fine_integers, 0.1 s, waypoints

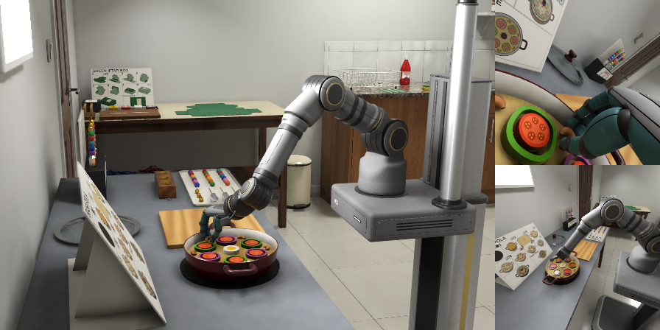R 563 44 862, 16 -25 -95, 52 -80 30, 13, tips 13 26 105, 18 53 106, 3 50 106. Base. Camera 782 1509 1424, -21 -95 -24, -98 21 0
56262,4391,86170,27252,8155,1245,1251,1258,2624,10523,1795,5268,10554,316,5002,10557,0,0,0

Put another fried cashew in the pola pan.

56328,4233,87826,27257,8152,1243,2204,1264,2280,10523,1801,5552,10551,315,5780,10557,-27,-95,-2
